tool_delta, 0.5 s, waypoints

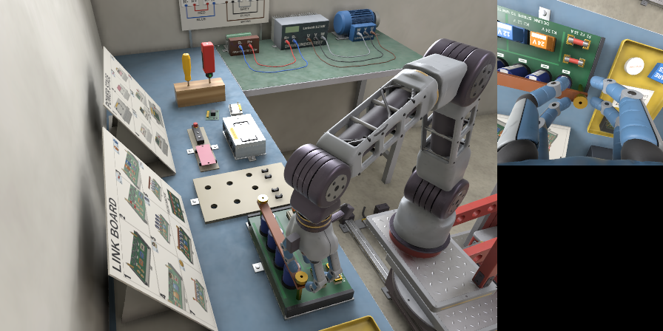R 118 614 447, 6 100 4, 55 0 -84, 31, tips 18 -23 146, 18 23 146, -18 24 147, -18 -23 147. Base. Camera 715, 0 62 79, 100 0 0

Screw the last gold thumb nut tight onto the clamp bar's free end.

R490484500509500369501t500500500i500499500m500500500r500500500 B500500500
